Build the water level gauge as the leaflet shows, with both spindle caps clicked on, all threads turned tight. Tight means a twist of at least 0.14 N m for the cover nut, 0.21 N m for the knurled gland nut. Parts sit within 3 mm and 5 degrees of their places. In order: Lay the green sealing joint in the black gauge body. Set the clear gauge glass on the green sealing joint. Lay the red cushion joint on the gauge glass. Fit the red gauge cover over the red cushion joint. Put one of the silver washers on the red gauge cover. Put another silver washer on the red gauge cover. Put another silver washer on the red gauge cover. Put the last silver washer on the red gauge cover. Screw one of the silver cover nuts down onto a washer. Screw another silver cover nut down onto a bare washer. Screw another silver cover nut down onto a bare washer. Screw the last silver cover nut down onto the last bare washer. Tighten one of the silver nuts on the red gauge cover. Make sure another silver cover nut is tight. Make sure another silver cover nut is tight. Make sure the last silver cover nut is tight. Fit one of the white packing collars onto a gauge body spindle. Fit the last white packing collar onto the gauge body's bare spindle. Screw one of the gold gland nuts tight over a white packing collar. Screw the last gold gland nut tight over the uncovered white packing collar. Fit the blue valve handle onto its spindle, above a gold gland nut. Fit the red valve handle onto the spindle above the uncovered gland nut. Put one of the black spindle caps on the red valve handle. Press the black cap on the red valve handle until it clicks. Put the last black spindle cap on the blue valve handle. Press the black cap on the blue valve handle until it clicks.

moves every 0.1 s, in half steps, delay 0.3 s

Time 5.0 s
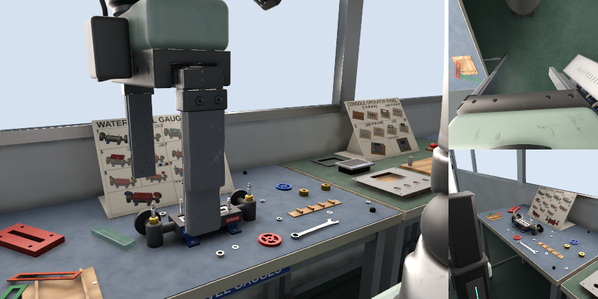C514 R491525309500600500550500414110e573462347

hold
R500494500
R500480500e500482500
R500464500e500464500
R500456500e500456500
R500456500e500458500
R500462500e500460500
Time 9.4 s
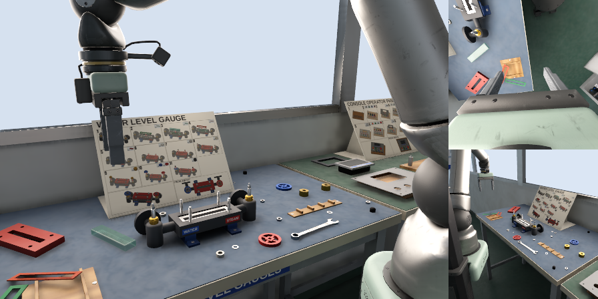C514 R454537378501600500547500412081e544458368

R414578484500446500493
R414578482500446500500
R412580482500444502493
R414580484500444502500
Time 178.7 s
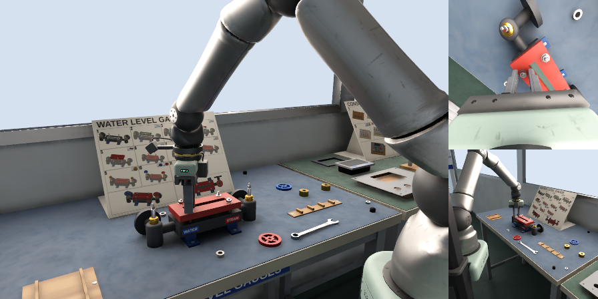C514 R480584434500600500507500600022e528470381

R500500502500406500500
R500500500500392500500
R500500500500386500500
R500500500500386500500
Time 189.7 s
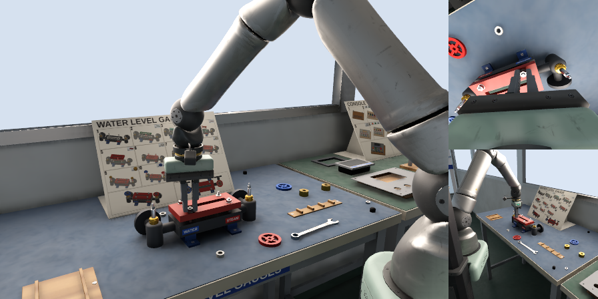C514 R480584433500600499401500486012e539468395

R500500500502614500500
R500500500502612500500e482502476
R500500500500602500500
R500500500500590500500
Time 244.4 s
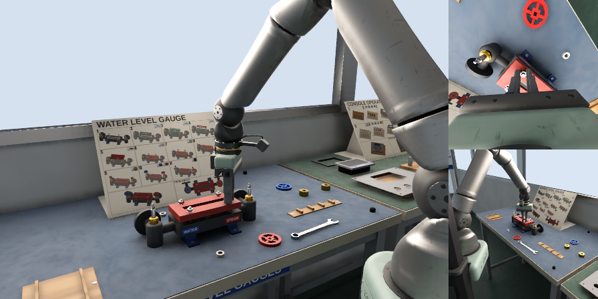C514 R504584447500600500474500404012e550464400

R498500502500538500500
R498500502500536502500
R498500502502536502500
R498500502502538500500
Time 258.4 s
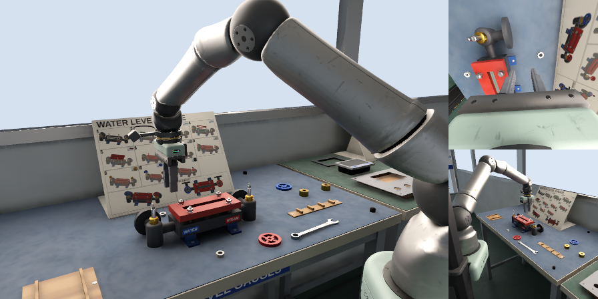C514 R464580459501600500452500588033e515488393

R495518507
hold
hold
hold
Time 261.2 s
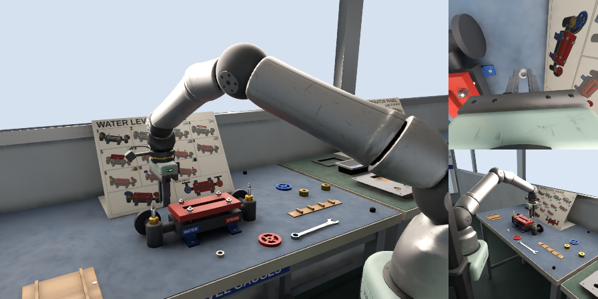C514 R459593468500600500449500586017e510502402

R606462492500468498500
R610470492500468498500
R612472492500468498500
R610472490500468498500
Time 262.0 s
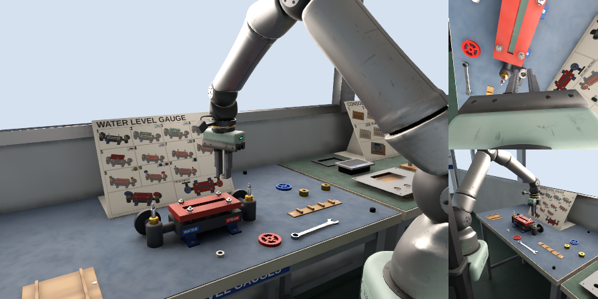C514 R504573465500600500417499555017e537469395

R524514498
R508512499500498500500
hold
hold
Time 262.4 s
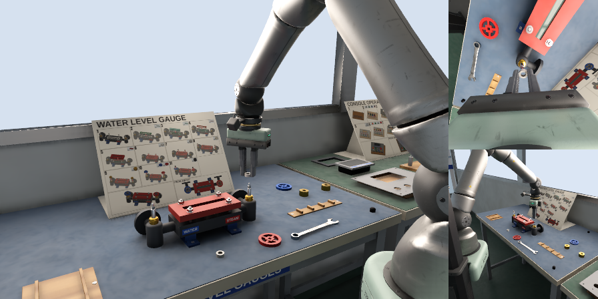C514 R518573463500600500409500542017e547463394

hold
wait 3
R500518502
R500534502
R498536500
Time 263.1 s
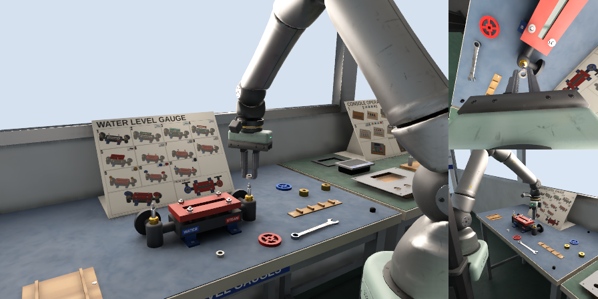C514 R519574463500600500409500541017e547463395

R500528500
R500516500
R498506500
hold
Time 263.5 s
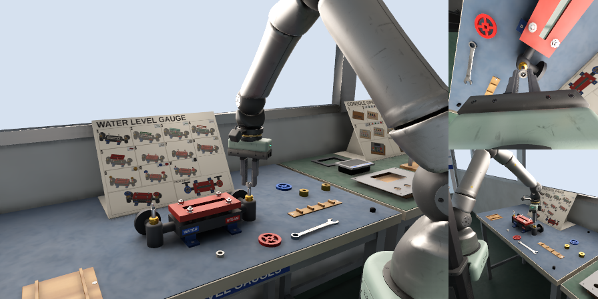C514 R519580464500600500409500542017e545465397

R498502498
R500502498
hold
R502500500
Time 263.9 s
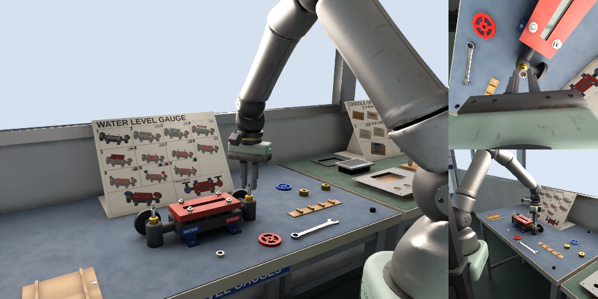C514 R519581464500600500409500541017e544466398

R502500502
R500500502
hold
hold
hold
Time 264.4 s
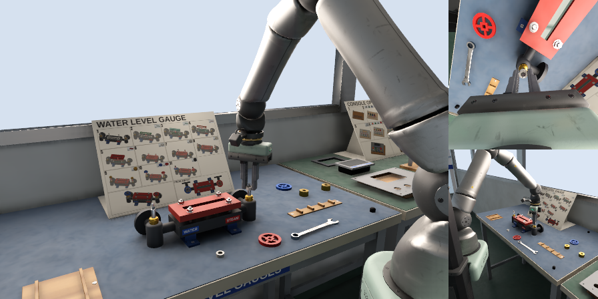C514 R519582464500600500409500541017e544466398

R500512500
R500522498
R500524500
R500518500500500500511
R500510500
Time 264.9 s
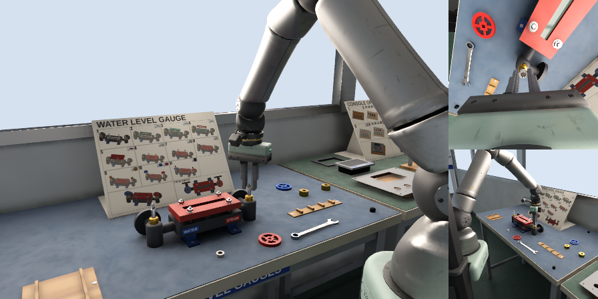C514 R519583464499600500409500541017e544466399

hold
hold
hold
hold
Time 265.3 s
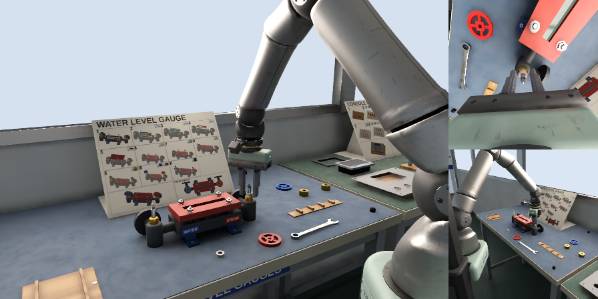C514 R518587464500600500409500541028e542468400

R500478500
R500458500
R500452496500496500500
R495458488500490498500
R485472467500472500500
R475488446500450500500
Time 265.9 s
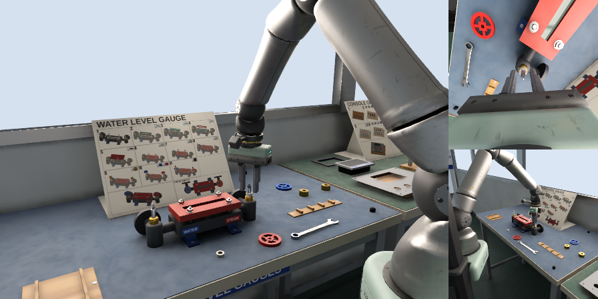C514 R519582464499600500409500541028e544466398

R469504426500434500500
R464514415500424500503
R464520409500418500500
R462524409500418500500
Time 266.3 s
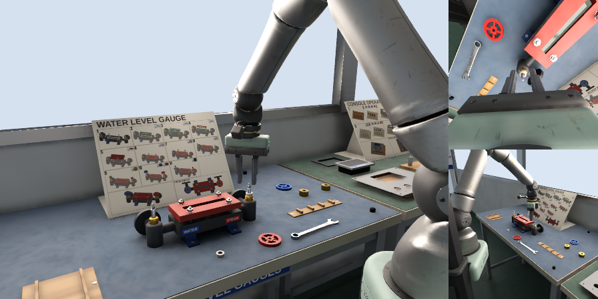C514 R516576457500600500402500520028e547462392

R462526409500418500500
R464526411500420500500
R467528419500426500500
R472530430498438500503
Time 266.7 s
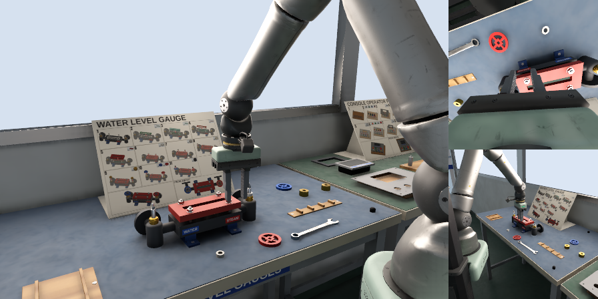C514 R507580437500600500408500460031e549459386

R480530454498460500500
R490528477500480500500
R497518492500492500500
R500506498500498500500
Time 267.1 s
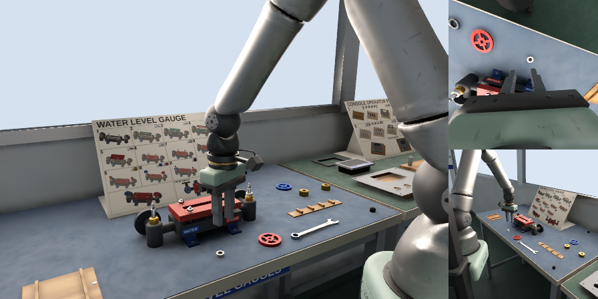C514 R500586419500600500444500417034e547459384

hold
hold
hold
hold
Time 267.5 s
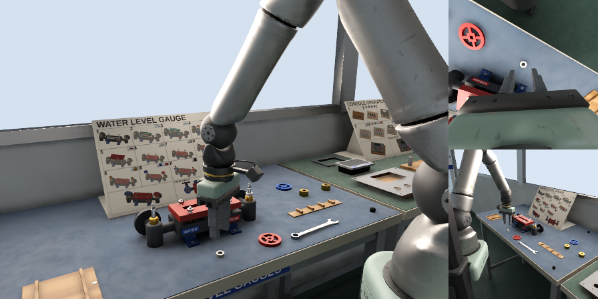C514 R499590416500600500452500412034e545460384

hold
R500518500
R500538500
R498550500
R500552500
R500542500
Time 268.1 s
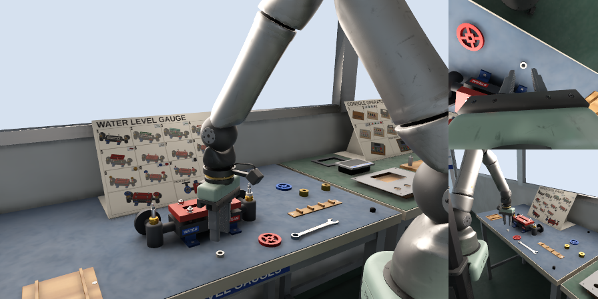C514 R499593416500600500452500412034e544461385

R500526500
R500512500
hold
hold
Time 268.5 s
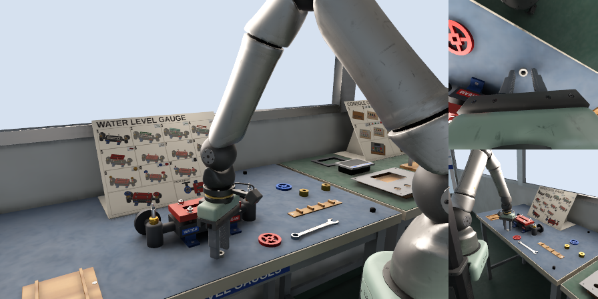C514 R499603416500600500452500412034e537466389

R500500500500500500475
hold
hold
hold
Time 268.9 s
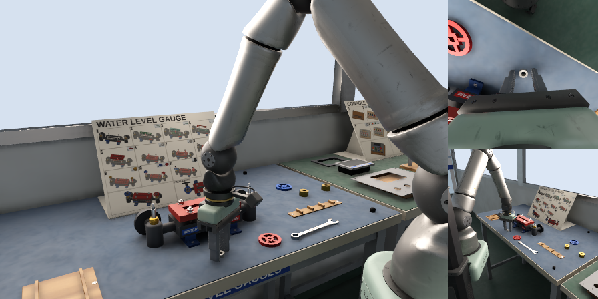C514 R499604416500600500452500412034e536467390

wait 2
R496478500
R488452503
R467432511
R442424521
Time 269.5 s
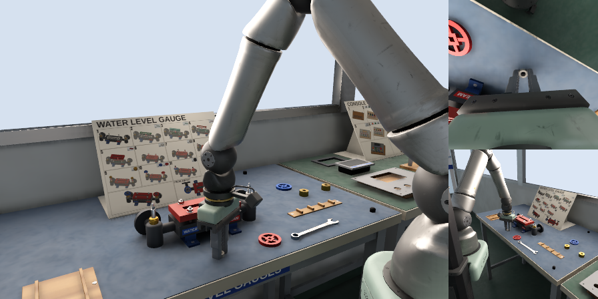C514 R499604416500600500452500412018e536467390

R420426527
R408432530
R403438533
R403444533
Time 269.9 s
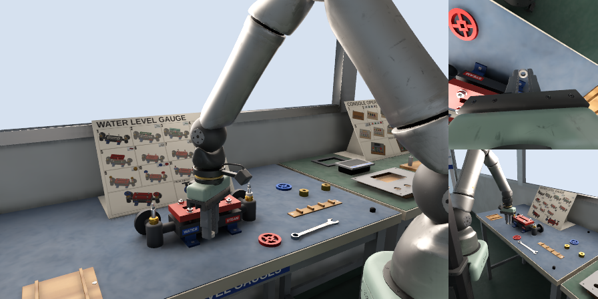C514 R491590418500600500452500412018e540463386

R412456530
R428472525
R451492516
R475508508
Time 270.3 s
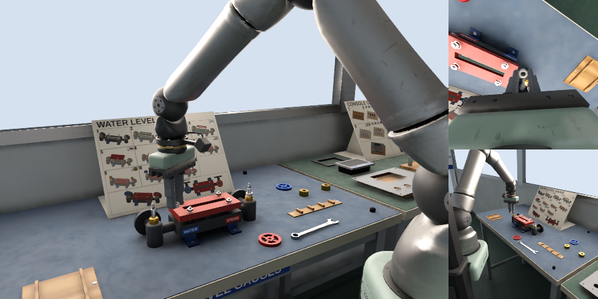C514 R470576425500600500452500412018e535467387

R490510503
hold
hold
hold
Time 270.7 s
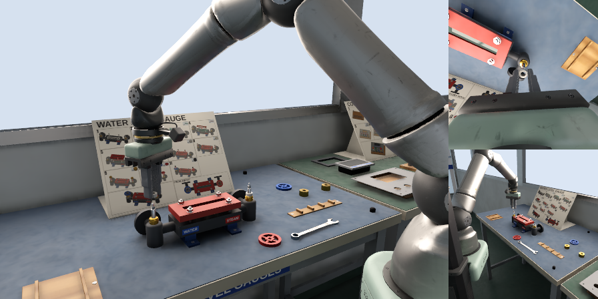C514 R459573429500600500452500412018e528473389

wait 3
R500518500
R500534500
R500536500
R500526500
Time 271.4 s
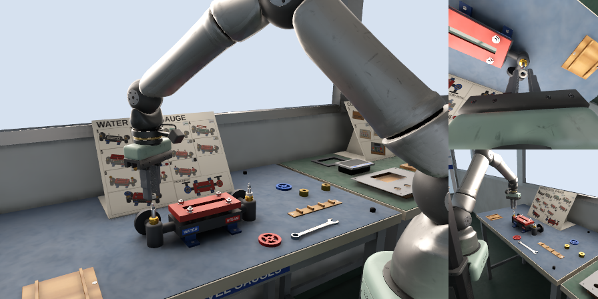C514 R459574429500600500452500412018e528473389

R500516502
R500508502
R498502500
hold
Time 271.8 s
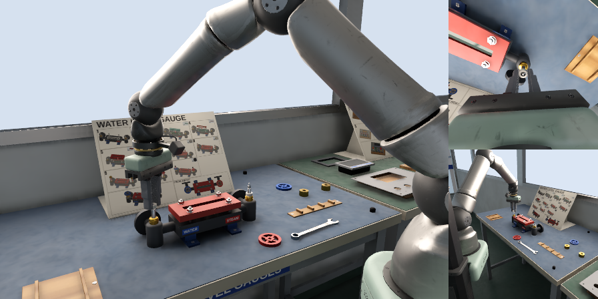C514 R459580429500600500452500412018e526475390

R500500498
R502502500
hold
hold
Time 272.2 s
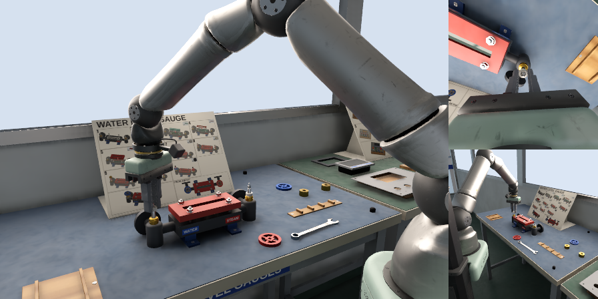C514 R459582429500600500452500412018e525476391

R500500500
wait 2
R498512500
R500522500
R500524500
R500518500500500500510
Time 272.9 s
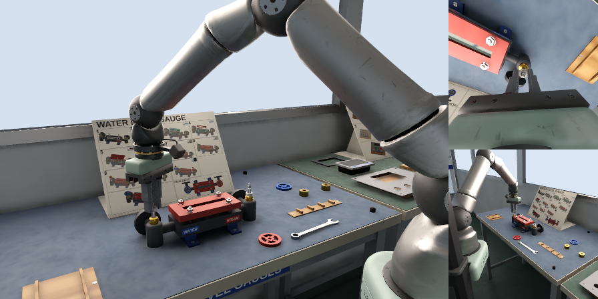C514 R459582429500600500452500412018e525476391

hold
R500502500
hold
hold
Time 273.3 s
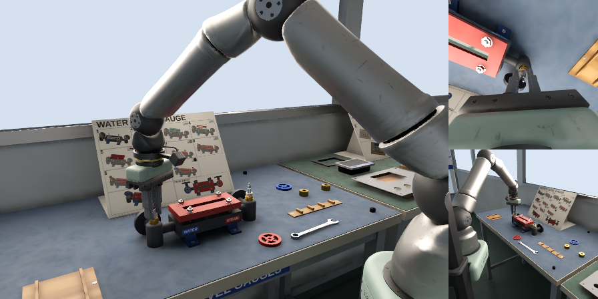C514 R459586429500600500452500412026e524477392

hold
R500478500
R500454500
R506438503
R517436513500500500503
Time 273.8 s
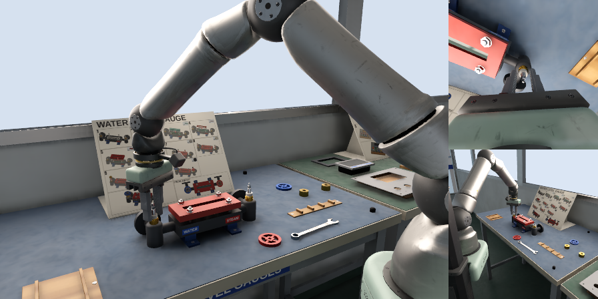C514 R459586429500600500452500412028e524478392

R545448532
R571464552
R590484564
R598498567500500500503
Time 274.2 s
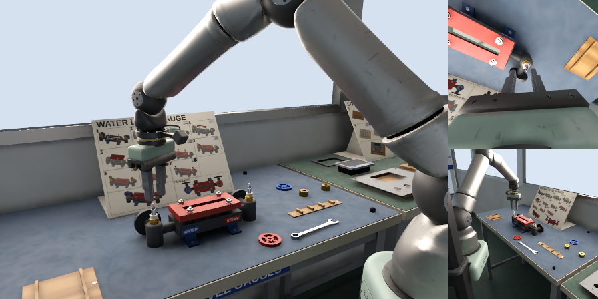C514 R461573431500600500452500412031e529472390

R601506569
R599508569
R599510569
R601510571500500500503
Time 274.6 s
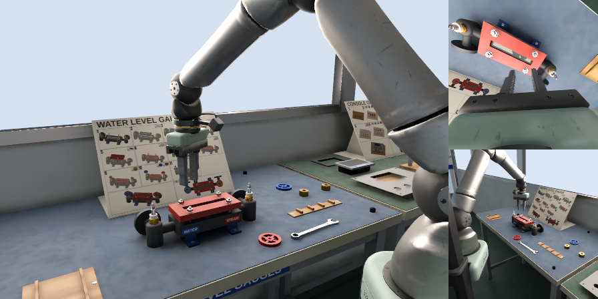C514 R482570446500600500452500412034e540466393

R599510571
R599508571
R599510569500500498500
R601510569500500498504
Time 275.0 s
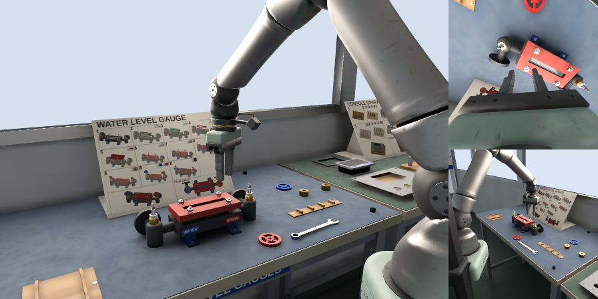C514 R504572461499600500452500412037e548464399

R599510569
R601508571
R601508571
R599510569500500500504
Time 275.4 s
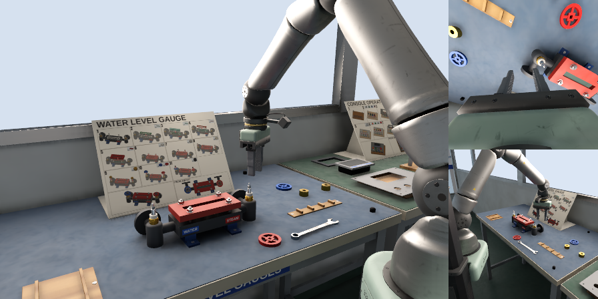C514 R526574477500600500452500412041e556465407

R599512569
R597516570
R588530562
R575542553
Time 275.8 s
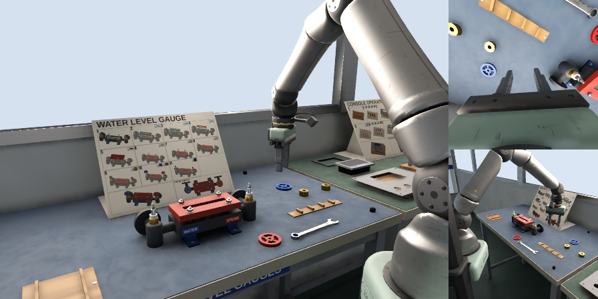C514 R549576493500600500452500412045e563469416

R547544534
R519540514
R504524504
hold
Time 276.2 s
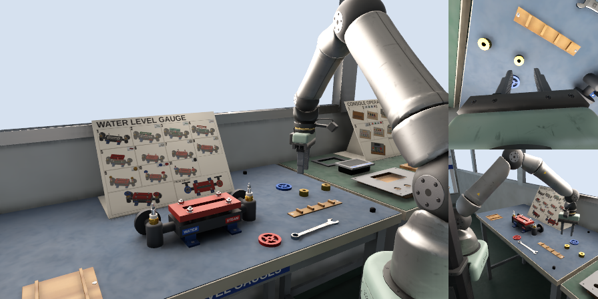C514 R567584505500600499452499412045e571477428

hold
hold
hold
hold
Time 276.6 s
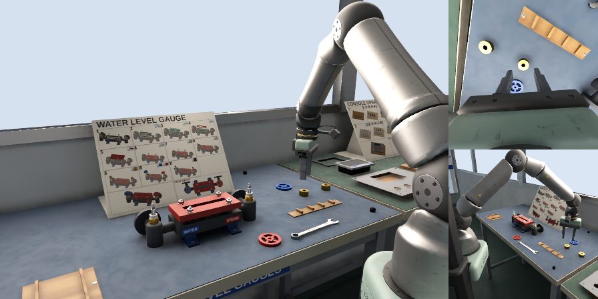C514 R568588506500600500452500412045e572480431

hold
R500520500
R498542500
R498556500
R500558500
R502546500
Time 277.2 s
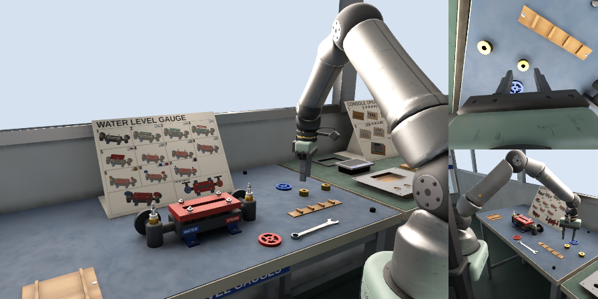C514 R568591506500600500452500412045e571481431

R500530500
hold
R500504500
hold
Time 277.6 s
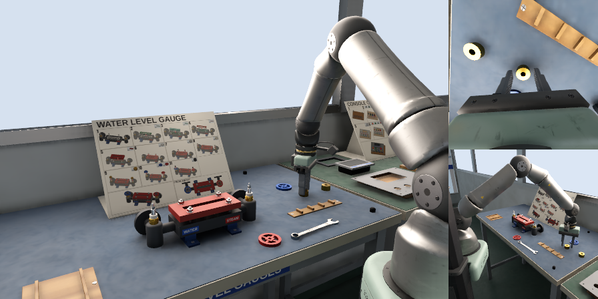C514 R568602506500600500452500412045e571486436

R500500500500500500460
R500498500500500500460
R500498500500500500471
hold
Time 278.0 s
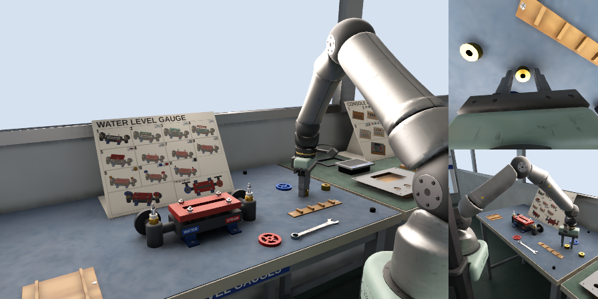C514 R568603506500600500452500412040e571487436

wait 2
R495482494500494500500
R485464487500486500500
R465452471500468500500
R448450455500448500500
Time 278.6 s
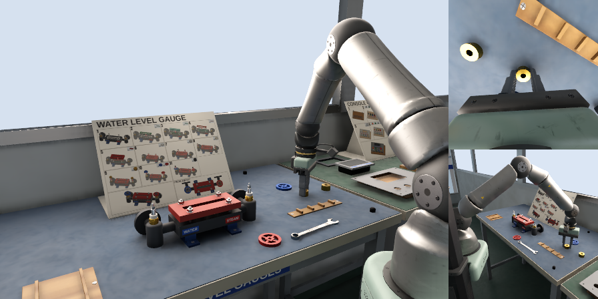C514 R568603506500600500452500412029e571487436

R433448442500434500500
R426450434500426500500
R422454433498422500500
R420454433498422500500
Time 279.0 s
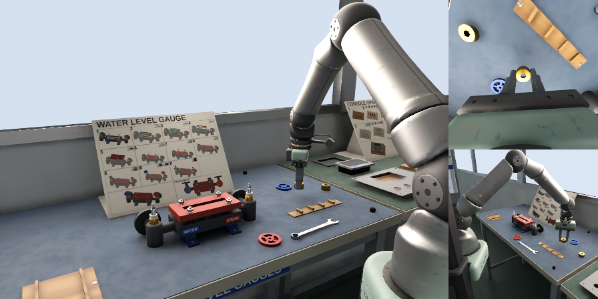C514 R561593500500600500475500403029e570479429

R422454433500422500500
R423454431500422500500
R422456433498424500500
R424460437498426500500
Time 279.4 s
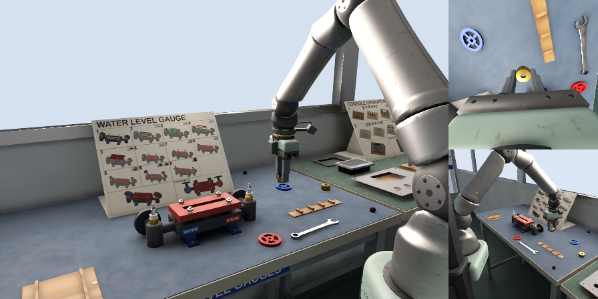C514 R544583486500600500533500406029e569469418

R437470445500438500500
R450482454500450502500
R467500471498468502500
R485512487498484500500
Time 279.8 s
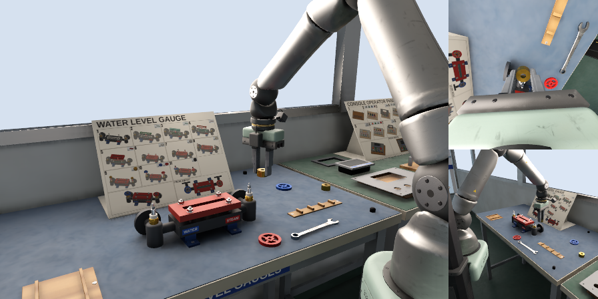C514 R527573471500600500580500440029e568463409

R494512497500494500500
hold
hold
hold
